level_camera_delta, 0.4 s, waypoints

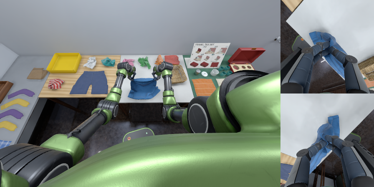R 152 791 547, 0 100 -1, 65 -1 -76, 0, tips 0 -9 145, 12 2 146, -12 2 146. L -80 789 546, 0 100 -1, 65 1 76, 0, tips 0 9 145, 12 -1 146, -12 -2 146. Base. Camera 1790, 0 90 44, 100 0 0

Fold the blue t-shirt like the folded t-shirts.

R501452464497497500501t500526484i500479488m500481489 L499452463497503500501t500472484i500520488m500520489
